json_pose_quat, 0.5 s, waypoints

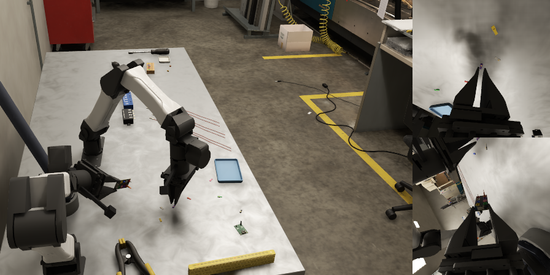R 167 -39 106, 52 71 -47, -41 -28 -87, 29. L 336 -19 23, 3 3 -100, -86 51 -1, 10. Camera 275 -1005 865, 13 84 -53, 99 -12 5
{"right": {"position": [0.167, -0.039, 0.106], "rotation": [0.500, -0.791, 0.332, -0.119], "gripper": 0.029}, "left": {"position": [0.336, -0.019, 0.023], "rotation": [0.020, -0.493, 0.870, 0.004], "gripper": 0.010}}

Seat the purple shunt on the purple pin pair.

{"right": {"gripper": 0.019}, "left": {"position": [0.335, -0.018, 0.012], "rotation": [0.022, -0.491, 0.871, 0.005], "gripper": 0.020}}
